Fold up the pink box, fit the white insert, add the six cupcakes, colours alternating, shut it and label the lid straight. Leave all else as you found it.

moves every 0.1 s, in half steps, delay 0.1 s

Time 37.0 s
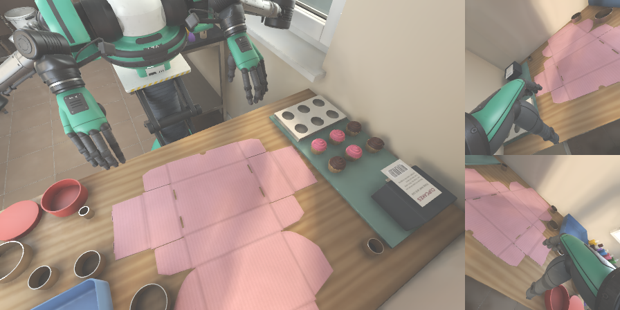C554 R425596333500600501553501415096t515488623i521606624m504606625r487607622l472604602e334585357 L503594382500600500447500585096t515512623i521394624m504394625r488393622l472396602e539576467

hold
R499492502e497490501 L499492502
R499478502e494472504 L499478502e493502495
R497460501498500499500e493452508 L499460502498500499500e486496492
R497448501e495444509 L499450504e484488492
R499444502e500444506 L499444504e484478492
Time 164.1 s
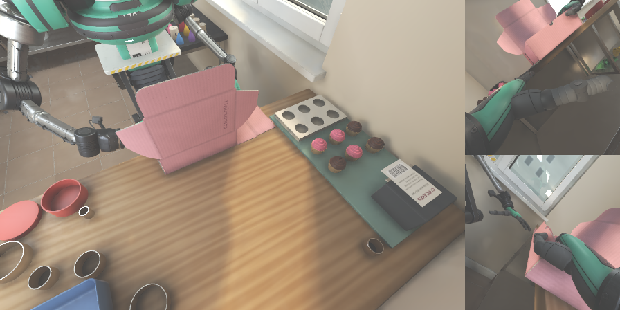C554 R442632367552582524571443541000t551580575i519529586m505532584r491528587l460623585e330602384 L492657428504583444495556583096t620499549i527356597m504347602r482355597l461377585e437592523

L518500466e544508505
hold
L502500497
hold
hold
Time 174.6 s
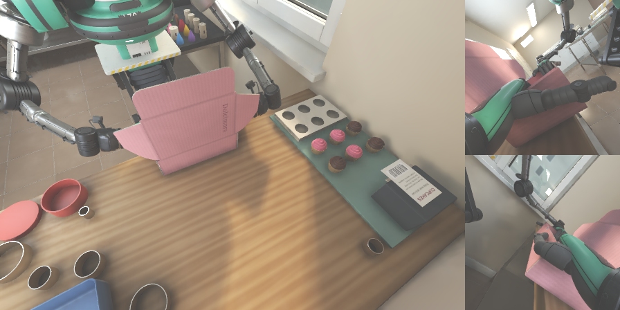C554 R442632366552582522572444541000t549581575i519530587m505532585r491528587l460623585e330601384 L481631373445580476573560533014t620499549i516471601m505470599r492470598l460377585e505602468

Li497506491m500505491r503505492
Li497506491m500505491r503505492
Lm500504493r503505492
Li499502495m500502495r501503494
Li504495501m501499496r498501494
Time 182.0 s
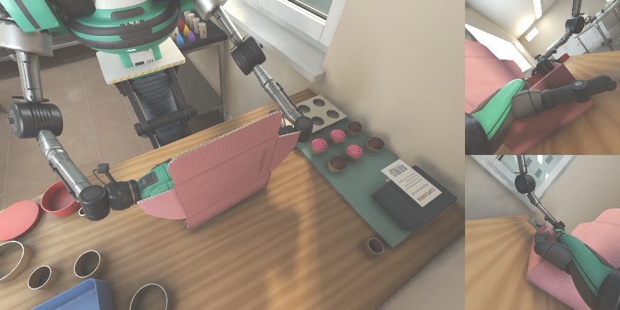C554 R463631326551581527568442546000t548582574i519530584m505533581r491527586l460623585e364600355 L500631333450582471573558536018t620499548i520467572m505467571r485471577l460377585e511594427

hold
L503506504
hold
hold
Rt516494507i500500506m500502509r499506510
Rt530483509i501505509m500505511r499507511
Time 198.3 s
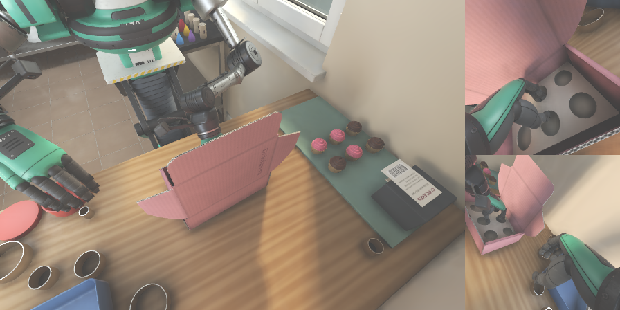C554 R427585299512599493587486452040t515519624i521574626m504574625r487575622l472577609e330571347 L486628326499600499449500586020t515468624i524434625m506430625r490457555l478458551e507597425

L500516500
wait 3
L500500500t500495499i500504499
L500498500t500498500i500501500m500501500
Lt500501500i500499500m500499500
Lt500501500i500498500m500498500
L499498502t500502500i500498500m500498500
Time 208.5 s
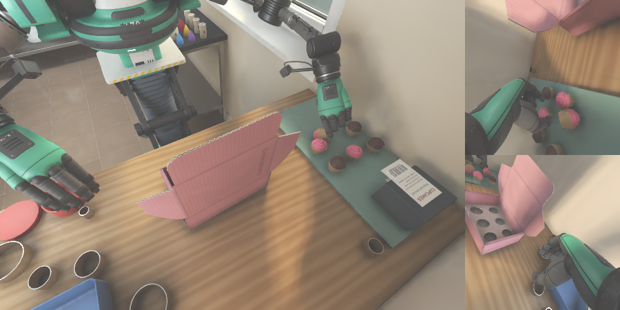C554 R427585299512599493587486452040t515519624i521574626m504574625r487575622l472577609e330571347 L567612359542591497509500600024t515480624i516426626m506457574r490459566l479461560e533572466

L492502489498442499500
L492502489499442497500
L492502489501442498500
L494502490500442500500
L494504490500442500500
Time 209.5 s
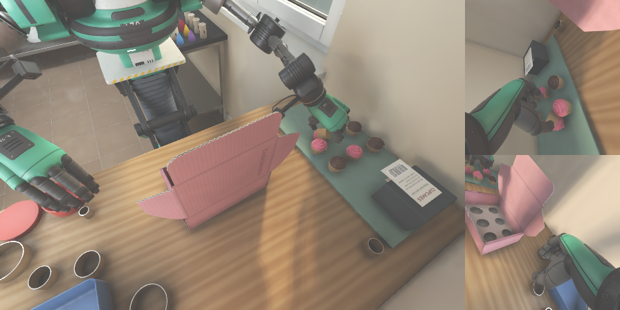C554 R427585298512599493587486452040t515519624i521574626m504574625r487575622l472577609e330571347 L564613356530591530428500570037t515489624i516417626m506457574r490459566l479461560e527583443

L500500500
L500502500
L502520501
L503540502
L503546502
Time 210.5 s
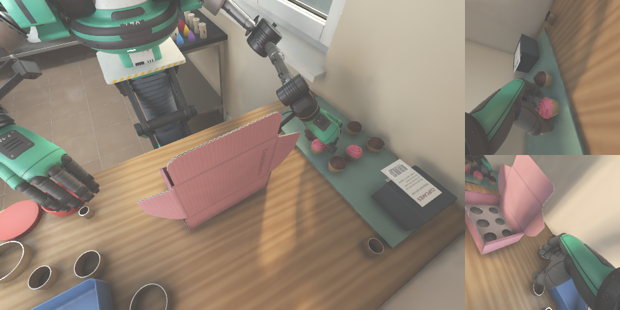C554 R427585298512599493587486452040t515519624i521574626m504574625r487575622l472577609e330571347 L565627356530591530428500570037t515489624i516417626m506457574r490459566l479461560e524587444

hold
hold
hold
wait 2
L499500502
hold
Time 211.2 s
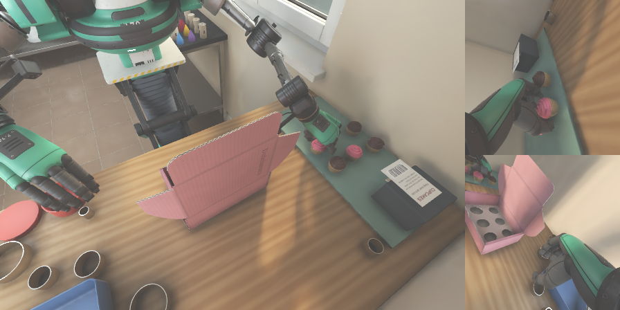C554 R427585299512599493587486452040t515519624i521574626m504574625r487575622l472577609e330571347 L564627356530591530428500570037t515489624i516417626m506457574r490459566l479461560e524587444

hold
Lm500499500
Lt500496500i499503500
Lt500490500i499508500
Lt500488500i500512500m500500501
Lt500498500i500503500m500501500
Lt501496499i501504499m500501498r500500497l500500498
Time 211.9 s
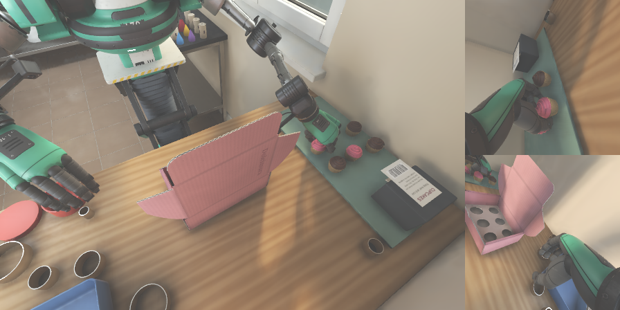C554 R427585299512599493587486452040t515519624i521574626m504574625r487575622l472577609e330571347 L564627356530591530428500570027t515482625i515424626m506456574r490459566l479461560e524587444

Lm500500497
Lt500494499i500506499m500500497r500500497l501500497
Lm500500497r500500497
L498500499m500500497l501500498
L498502499i501505500m500500497r500500497l500499498
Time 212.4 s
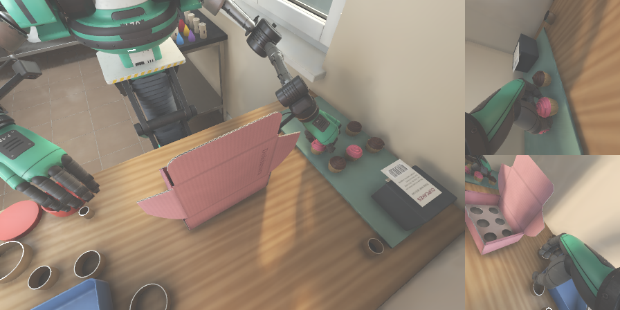C554 R427585299512599493587486452040t515519624i521574626m504574625r487575622l472577609e330571347 L564627356530591530428500570025t515481624i515425625m506457570r490460562l479461556e524587444

L499502502m500500497r500499498
L499502502
Lt501494499i501506499r500499499l500499499
hold
hold
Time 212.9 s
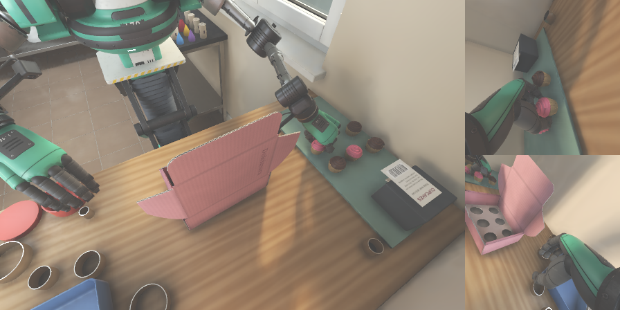C554 R427585299512599493587486452040t515519624i521574626m504574625r487575622l472577609e330571347 L564627356530591530428500570023t515480624i515426625m506456566r490459560l479459554e524587444

hold
L500476500
L498452499500502500500
L489444496500508500500
L469456494500516500500
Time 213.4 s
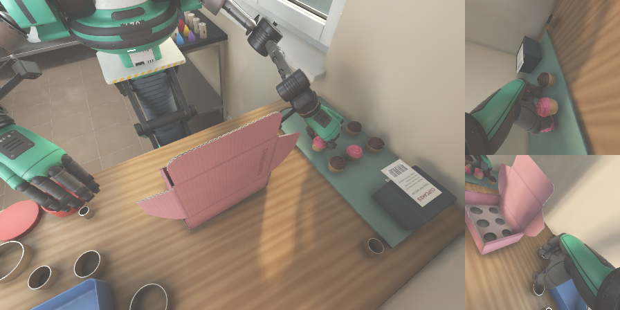C554 R427585298512599493587486452040t515519624i521574626m504574625r487575622l472577609e330571347 L564621356530591530429500570022t515479624i516427625m506456566r490458559l478459554e525586444

L438462488500528500500e509490517
L410462481500540500500
L394462473500542500500
L391462469499540502500
L392460464499538502500
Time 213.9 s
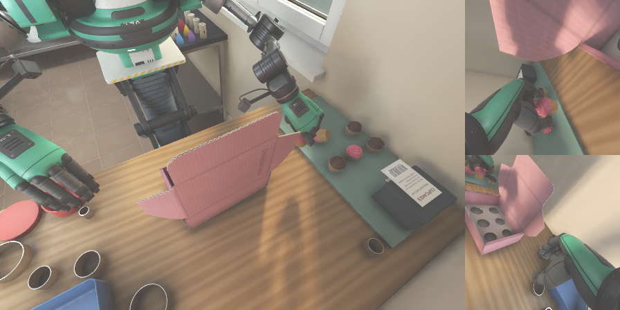C554 R427585299512599493587486452040t515519624i521574626m504574625r487575622l472577609e330571347 L544611351538590519453501588022t515479624i516427625m506456566r490458559l478459554e526585446

L396458460500538500500
L399462455500540500500t501497500i500504500
L404466451500540500500t501496500
L414482449499540502500t501497500i500503500m500500501l501501500
L426500452499538502500t500497500r500500501l501501501
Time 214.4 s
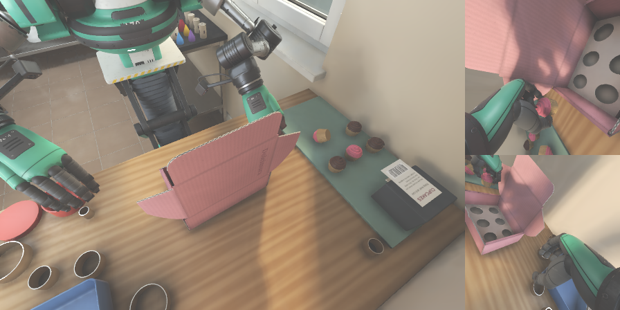C554 R427585299512599493587486452040t515519624i521574626m504574625r487575622l472577609e330571347 L517601339543590504487501599022t516479624i515427626m506456566r490458559l478459554e523586437

L442522456502536501500e489502478
L457540462502534501500t500496500i500504499
L476560468502532501500
L491570475501530503500
L499550486499520502500
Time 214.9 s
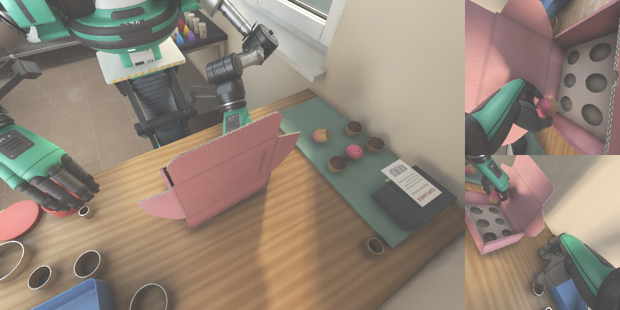C554 R427585299512599493587486452040t515519624i521574626m504574625r487575622l472577609e330571347 L505611328542591493518499598022t516479625i515427625m506456567r490459560l479460555e520587432

hold
Lt500494499i501505499
L501500503500500500500t499495499i500504500
L499502502m500500501
L500518500
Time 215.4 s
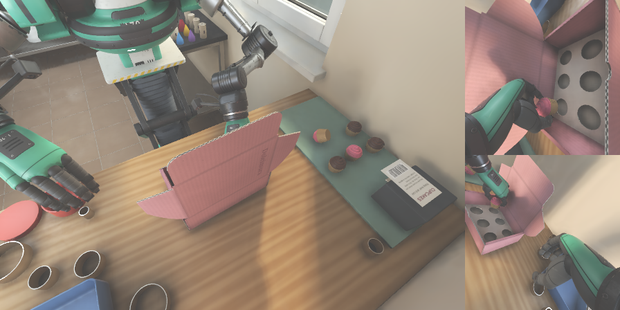C554 R427585299512599493587486452040t515519624i521574626m504574625r487575622l472577609e330571347 L505615327541591490524500597022t515478624i515427625m506456567r490459560l479460555e520588433

L501534498t500496499i501505499
L501544498
L500542500
L500536500
L500528500
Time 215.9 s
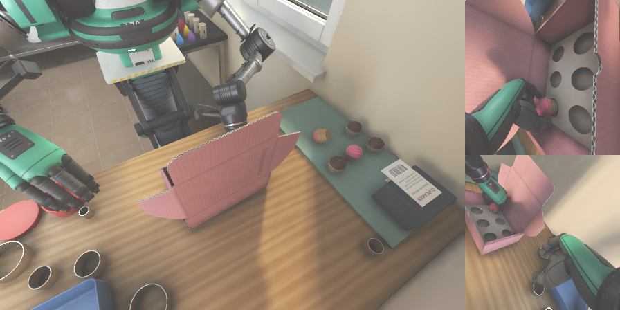C554 R427585298512599493587486452040t515519624i521574626m504574625r487575622l472577609e330571347 L505625327541591490524500597022t515479624i515427625m506456568r490459560l479460555e518591435

L500514500
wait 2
Lt500497500i500503500
Lt500499500i500501500
Lt500501500i500499500
Lt500501500
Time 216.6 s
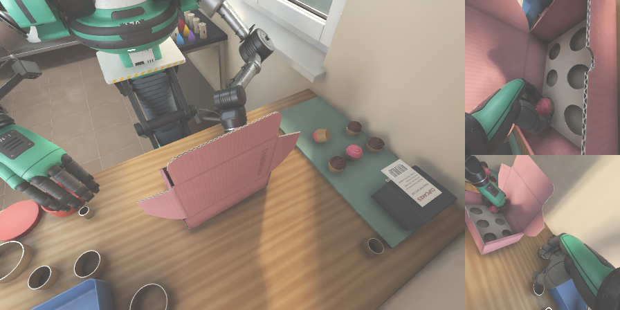C554 R427585299512599493587486452040t515519624i521574626m504574625r487575622l472577609e330571347 L505627327541591490524500597022t515479624i515427625m506456568r490459560l479460555e518592435

Lt500502500i500498500
Lt500502500i500497500
Lt500506500i500493500m500500501r500500501l500500501
Lt500508500i500491500m500500503r500500502l500500502
Lt501505500i501492500m500500504l500501504
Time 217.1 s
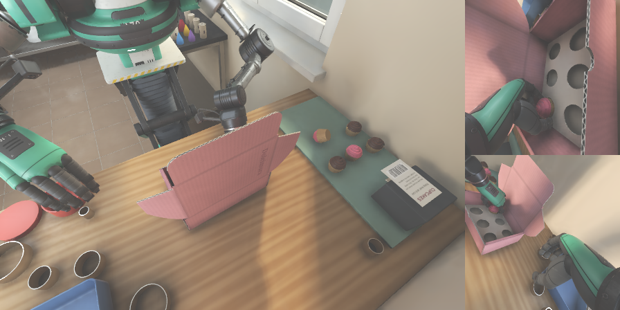C554 R427585299512599493587486452040t515519624i521574626m504574625r487575622l472577609e330571347 L505627327541591490524500597030t515484624i515422625m506457569r490459561l479460555e518592435

Lt500502500i501494500m500500504r500500502
L500496500m500500503r500500502
L500470500r500500502l500500501
L500440500i500501500r500500502
L503430506500498500500i499503500
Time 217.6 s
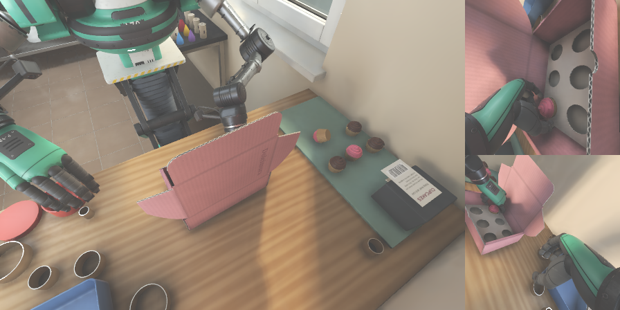C554 R427585298512599493587486452040t515519624i521574626m504574625r487575622l472577609e330571347 L505623327541591490524500597037t515488624i516415625m506457574r490459564l478461559e518591435

L509438517503494499500r500501501
L530448533503490499500i500502500r500501501
L551458544501488498500
L577472555501488498500e536474555
L597482559500486500500e539470565
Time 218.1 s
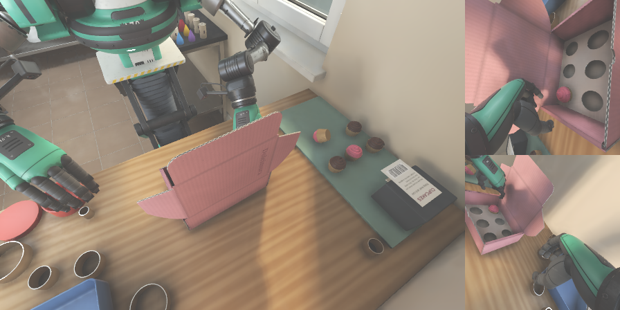C554 R427585298512599493587486452040t515519624i521574626m504574625r487575622l472577609e330571347 L513609334542590493517499598035t515487624i515418625m506457574r490460566l478461559e523586438

L611492555500486500500
L614500550500486500500
L617504540500484500500
L620506535500484500500
L622506527500484500500
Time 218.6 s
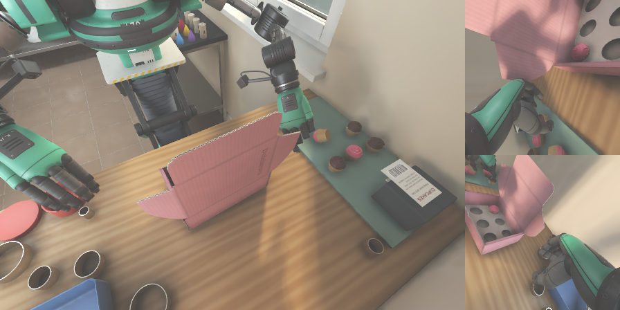C554 R427585299512599493587486452040t515519624i521574626m504574625r487575622l472577609e330571347 L542609347542591499504499600035t515487624i515418625m506457574r490460566l478461559e531579454

L623506521500484500500
L624504517500484500500
L625500515498484499500
L625498515498484499500
L622500516500484500500
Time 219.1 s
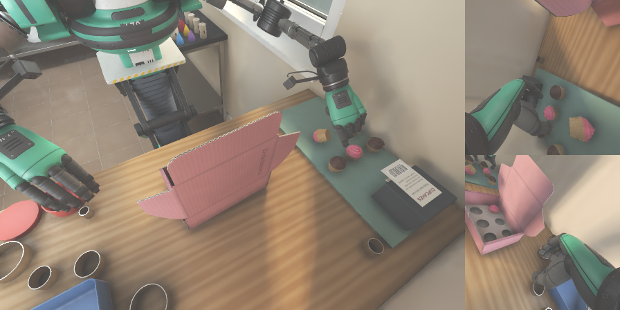C554 R427585299512599493587486452040t515519624i521574626m504574625r487575622l472577609e330571347 L575610352542591505489499599035t515487624i515418625m506457574r490460566l478461559e532576455

L619502516500484500500
L616506517499484497500
L600514515499484497500
L578520512498486499500
L544516507500492500500
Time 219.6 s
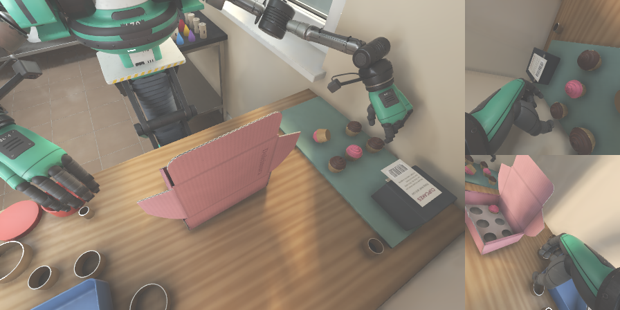C554 R428585299512599493587486452040t515519624i521574626m504574625r487575622l472577609e330571347 L605612357540591511475500597035t515487624i515418625m506457574r490460566l478461559e533573445

hold
hold
hold
hold
hold
L503520499t500502500i500499500
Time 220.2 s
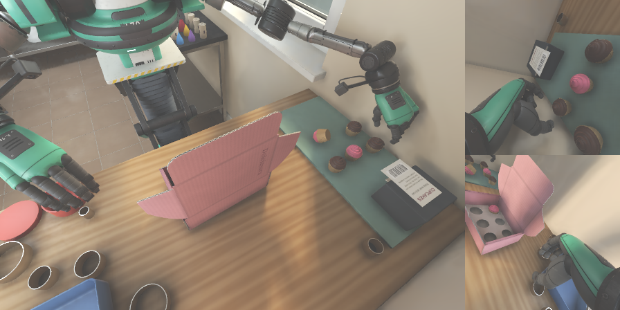C554 R427585299512599493587486452040t515519624i521574626m504574625r487575622l472577609e330571347 L609613357540591512473500596035t515487624i515418625m506457574r490460566l478461559e532572441

L504540497
L501550498
L501544498
L500540500
L500534500
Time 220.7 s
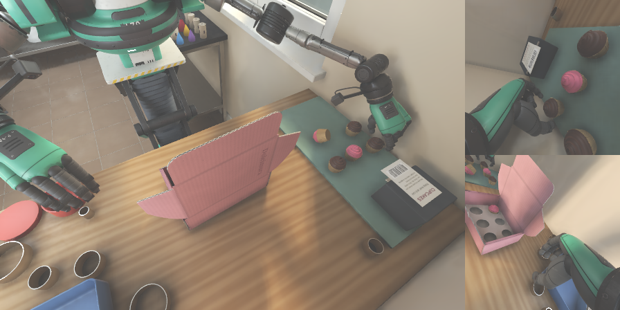C554 R427585298512599493587486452040t515519624i521574626m504574625r487575622l472577609e330571347 L609622357540591512473499596037t515489624i515417625m506457574r490460566l478461559e531574439

L500522500
hold
Lm500500501
hold
Lt500497500i500503500
Lt500491500i500509500
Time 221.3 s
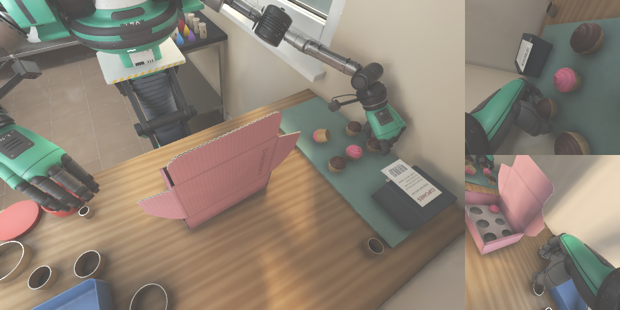C554 R427585299512599493587486452040t515519624i521574626m504574625r487575622l472577609e330571347 L609627357540591512473500596037t515489624i515417625m506457573r490460566l478461559e530575437

L499500502t500488500i500512500
Lt500499500i500501500
Lt500497499i500503499m500500499r500500498l501500499
Lm500500497r500500497l501500497
Lt501494500i501505500r500500497
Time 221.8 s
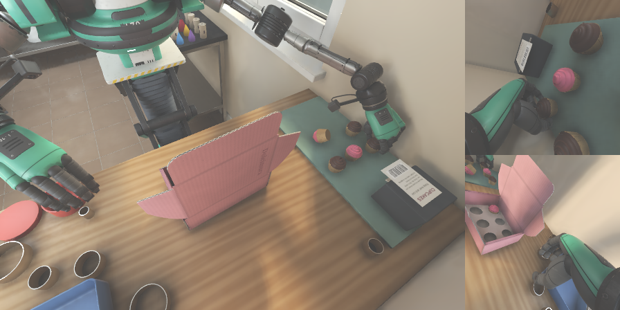C554 R427585299512599493587486452040t515519624i521574626m504574625r487575622l472577609e330571347 L609627357540591512473500596027t515483624i515425625m506457573r490460565l479461559e530575438

L500500500m500500497r500500497l500500497
Li500505500m500500497r500500497
L500502500t500494499i500506499m500500497l500499498
Lt500494499m500500497r500499498
Lm500499498
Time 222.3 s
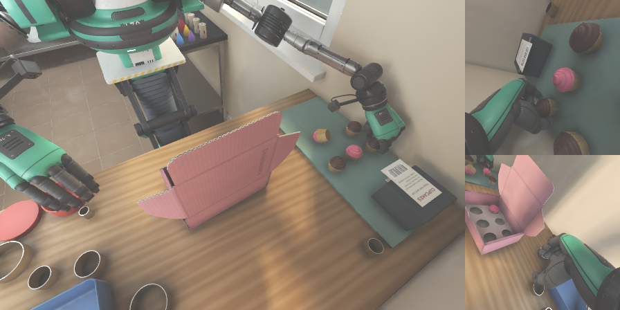C554 R427585299512599493587486452040t515519624i521574626m504574625r487575622l472577609e330571347 L609627357540591512473500596025t515481624i515427625m506457568r490460561l479460554e530575438

Lt500495500i500504500m500499500
Li501505500m500500501
Li501504500
Lt501496499
Lr499500501l500500501
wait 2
L500476500
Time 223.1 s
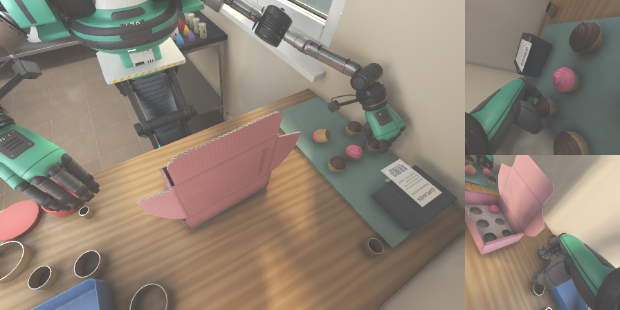C554 R427585299512599493587486452040t515519624i521574626m504574625r487575622l472577609e330571347 L609627357540591512473500596023t515480624i515427626m506456567r490459561l478460555e530575438

L497452501
L487442499498504499500
L469452499498508499500e512492539
L438456495501514498500
L411458491500520500500
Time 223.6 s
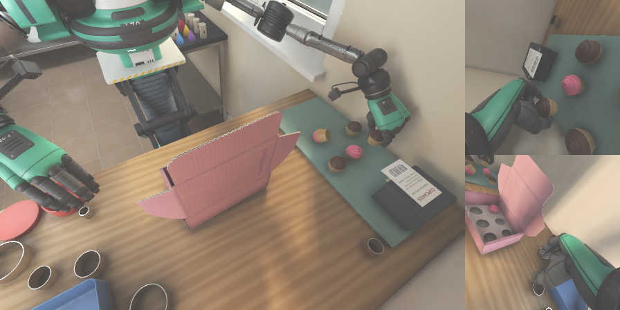C554 R427585298512599493587486452040t515519624i521574626m504574625r487575622l472577609e330571347 L605617357541591510477500597023t515480624i515427626m506456567r490459561l478460555e532574443

L394466489500520500500t500496500i500505499
L391470490498518499500
L388474488500518500500t500495499i500505499
L389478486499518502500t500494499i500506499r500499499l501500499
L388480483499518502500
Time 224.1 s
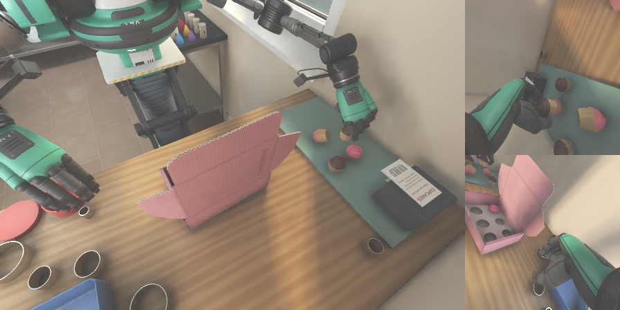C554 R427585299512599493587486452040t515519624i521574626m504574625r487575622l472577609e330571347 L577609354543590502494501600023t515480624i515428625m506456567r490459561l478460555e533574457

L389480481500518500500i501506499m500500499
L388480479500518500500r500500499
L390482475499518502500
L389486472499520502500t500496500i501504500
L391488469500520500500m500500501
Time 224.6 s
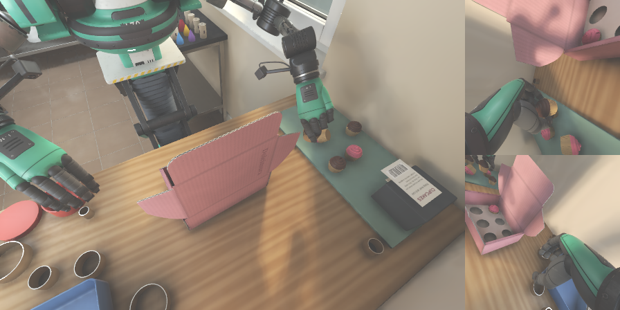C554 R427585299512599493587486452040t515519624i521574626m504574625r487575622l472577609e330571347 L548604348543590494510502599022t515480624i515429625m506456567r490459559l479460554e532576458

L392492464500518500500i500504499r500500501
L393496458500518500500l500500501
L395504455500518500500
L399510450500518500500
L403518448501518503500
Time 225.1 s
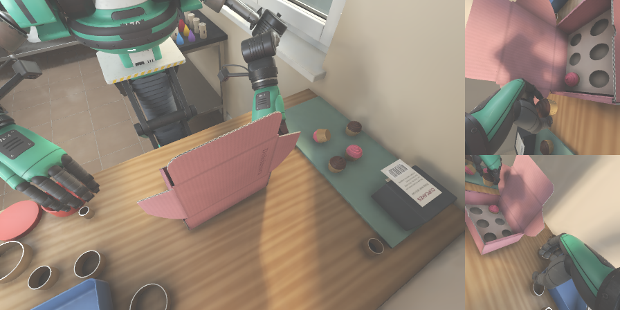C554 R427585299512599493587486452040t515519624i521574626m504574625r487575622l472577609e330571347 L519603338542590487527502596022t515480625i515429625m506456567r490459560l478460555e529581447

L405524444501518503500
L409532442500520500500
L416540441500520500500
L429550447502518501500e467512449
L444552453503518502500
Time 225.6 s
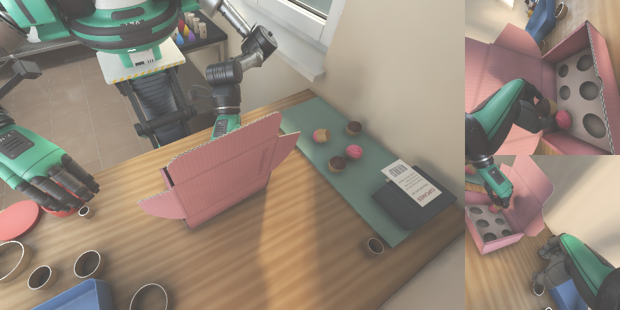C554 R427585299512599493587486452040t515519624i521574626m504574625r487575622l472577609e330571347 L495611323539590481543501590022t515480625i515429625m506456568r490459560l478460555e519587431

L468534471
L490512490499504502500t500494499i501505500
L500502500r500500499l500500499
Lt499495499i500504499
Li500505499l501500500
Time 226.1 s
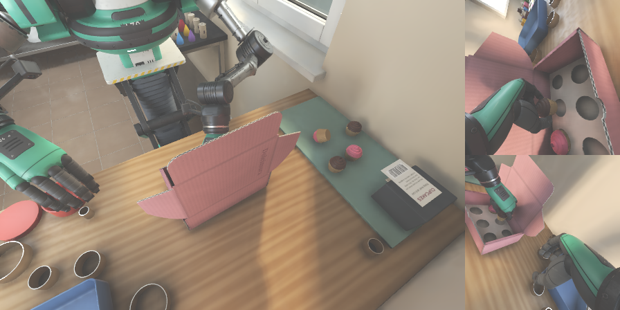C554 R427585299512599493587486452040t515519624i521574626m504574625r487575622l472577609e330571347 L489617318537591479549500587022t515479624i515428626m506456568r490459560l478460554e515589425

Lt500496499
L501506503r500500501
L500518504
L500528504
L501530503
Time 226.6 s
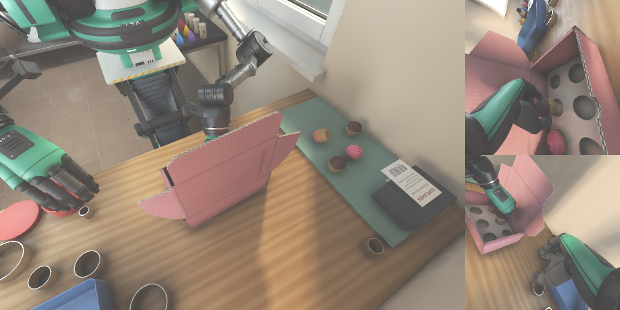C554 R427585299512599493587486452040t515519624i521574626m504574625r487575622l472577609e330571347 L489620318537591480549500587022t514479624i515429625m506456568r490459561l479460555e515589426

L499528502
L499524502
L500516500
hold
hold
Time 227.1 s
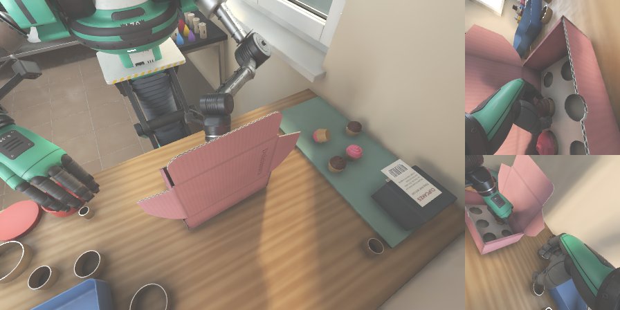C554 R427585298512599493587486452040t515519624i521574626m504574625r487575622l472577609e330571347 L490626318537591480549500587022t514479624i515429625m506456568r490459561l479460555e514591427

hold
Lt500498500i500502500
Lt500501500i500501500
Li500499500
Lt500502500i500498500
Lt500502500i500497500
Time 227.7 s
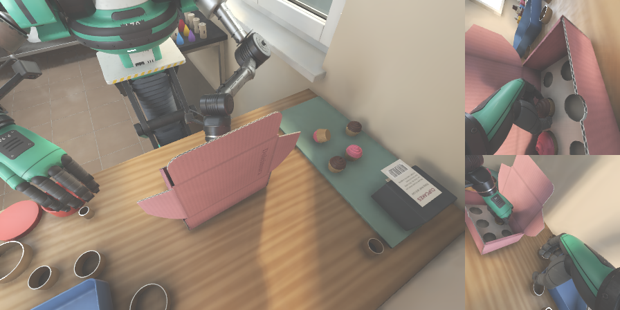C554 R427585299512599493587486452040t515519624i521574626m504574625r487575622l472577609e330571347 L490626318537591479549500587024t514481624i515428626m506456568r490459561l479460555e514591427

Lt500503500i500497500
Lt500507500i500493500m500500503r500500502l500500502
Lm500500504r500501503
Lt501503500m500500505r500501503
Lr500500502l500500502
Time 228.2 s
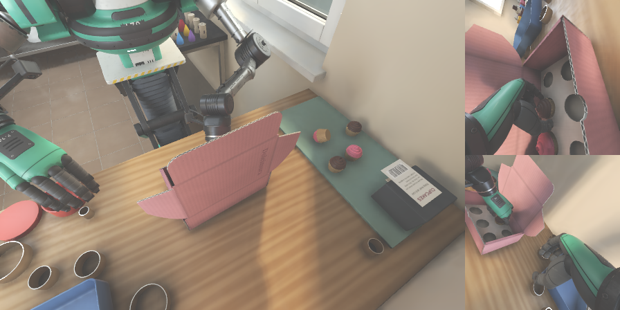C554 R427585299512599493587486452040t515519624i521574626m504574625r487575622l472577609e330571347 L490626318537591479549500587034t514487624i515420626m506456570r490459562l479460556e514591427

L499482502m500500502r500500502
L500452500m500500501r500500502
L502438501m500500501l500501501
L506446506
L528456523499500497500
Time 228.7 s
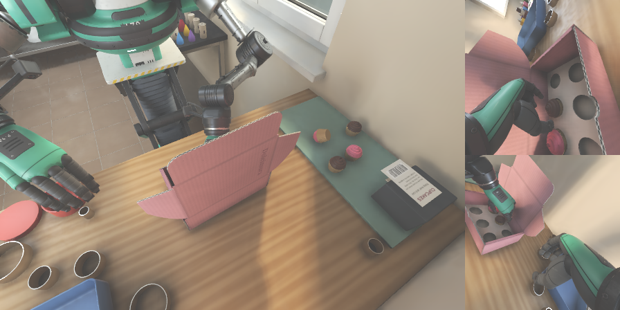C554 R427585299512599493587486452040t515519624i521574626m504574625r487575622l472577609e330571347 L490618318537591479549500587035t515488624i515419626m506456574r490460566l478460558e515589426

L559458547499498497500l501500501
L585464566498498495500
L596474574
L599486576497498496500
L602496576497496496500
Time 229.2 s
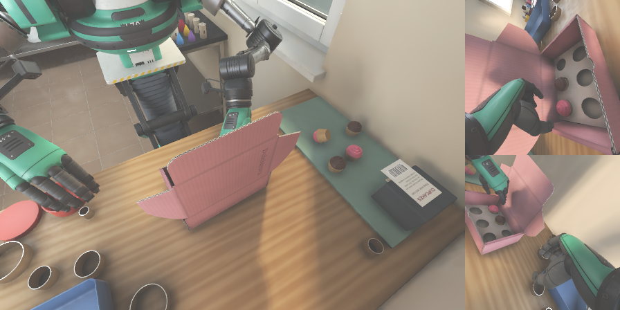C554 R427585299512599493587486452040t515519624i521574626m504574625r487575622l472577609e330571347 L506609331540589478548500588035t515488624i515419626m506456574r490460566l479461559e525585439

L602504576500498496500
L600508575500498496500e527450595
L600510575498498495500e522442592
L600510575497498496500
L599512576497498496500
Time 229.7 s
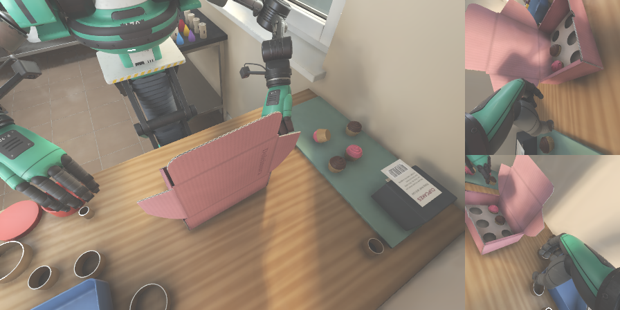C554 R427585298512599493587486452040t515519624i521574626m504574625r487575622l472577609e330571347 L533610350544587478546500589035t515488624i515419626m506456574r490460566l479461560e533573465

L600512575498498495500
L595516567
L588524556499498497500
L564522538499498497500
L531512518
